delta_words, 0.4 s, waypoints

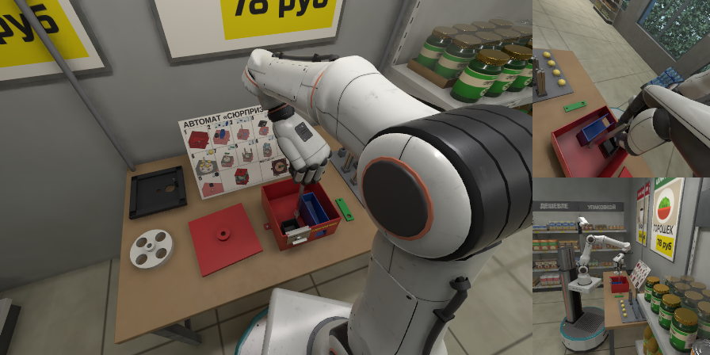R 108 492 415, 0 100 2, 72 1 -69, 0, tips 15 53 175, 23 79 178, 9 62 98, -14 57 88, -30 57 79. Base. Camera 722, 0 77 64, 100 0 0

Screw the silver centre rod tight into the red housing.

R left 2 away 3 tipnear 1 cw 51 tipleft 1 open 1t512518494i503481493m500500494r500502494l500501496 B500500500
